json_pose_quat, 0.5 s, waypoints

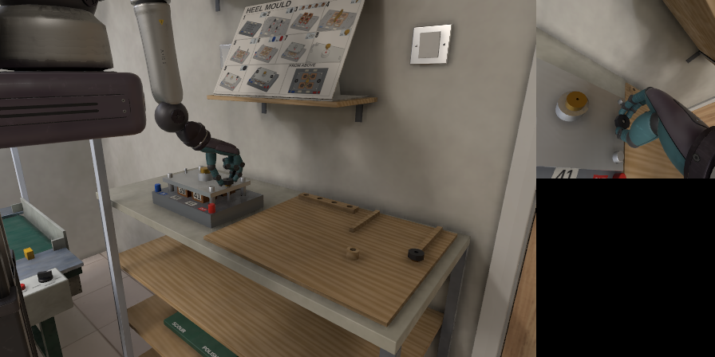R 446 233 105, 17 -1 -98, 98 -3 17, 23, tips 15 27 124, 24 63 125, 6 65 125, -10 41 57, -21 40 52. Base. Camera -9 -557 380, 58 76 -29, 80 -60 -1
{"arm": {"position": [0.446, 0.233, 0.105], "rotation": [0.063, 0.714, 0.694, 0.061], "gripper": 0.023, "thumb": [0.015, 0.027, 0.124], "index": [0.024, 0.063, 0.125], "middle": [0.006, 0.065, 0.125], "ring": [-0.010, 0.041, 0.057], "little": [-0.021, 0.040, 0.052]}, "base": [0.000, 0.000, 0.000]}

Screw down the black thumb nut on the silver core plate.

{"arm": {"rotation": [0.084, 0.955, 0.282, 0.027], "gripper": 0.008, "thumb": [0.018, 0.048, 0.117], "index": [0.022, 0.052, 0.122], "middle": [0.005, 0.057, 0.121], "ring": [-0.010, 0.043, 0.056], "little": [-0.021, 0.041, 0.051]}, "base": [0.000, 0.000, -0.001]}
